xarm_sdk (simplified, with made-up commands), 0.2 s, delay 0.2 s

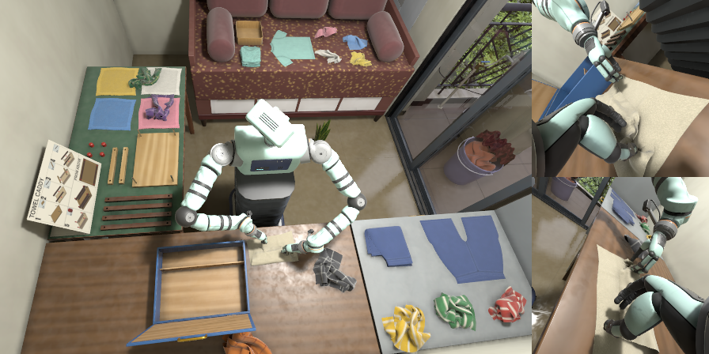R 357 -55 43, -1 -2 -100, 51 86 -2, 28, tips 13 19 104, 17 60 105, 4 60 105. L 432 98 38, 0 0 -100, 3 100 0, 29, tips 13 -19 104, 17 -60 105, 4 -60 105. Base. Camera 760 -206 1580, -44 13 -89, 10 99 9
right.set_servo_cartesian([357.4, -55.3, 43.2, -178.9, 0.0, 149.5])
right.set_gripper_position(298)
right.move_thumb(12.5, 19.2, 104.2)
right.move_index(17.5, 59.6, 105.0)
right.move_middle(3.5, 60.5, 105.0)
left.set_servo_cartesian([432.5, 98.5, 37.6, 179.9, 0.0, 178.0])
left.set_gripper_position(306)
left.move_thumb(12.9, -18.6, 104.2)
left.move_index(17.3, -60.2, 105.4)
left.move_middle(3.7, -60.1, 104.9)
base.move(0.0, 0.0, 0.0)

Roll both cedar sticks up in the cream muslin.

right.set_servo_cartesian([354.4, -60.4, 36.8, -180.0, 0.0, 161.3])
right.set_gripper_position(302)
right.move_thumb(12.7, 18.4, 104.0)
right.move_index(17.4, 59.7, 105.0)
right.move_middle(3.5, 60.6, 105.0)
left.set_servo_cartesian([429.4, 99.0, 53.3, 179.9, -0.1, 180.8])
left.move_thumb(12.9, -18.4, 104.3)
left.move_index(17.3, -60.3, 105.4)
left.move_middle(3.7, -60.2, 104.9)
base.move(0.0, 0.1, 0.0)
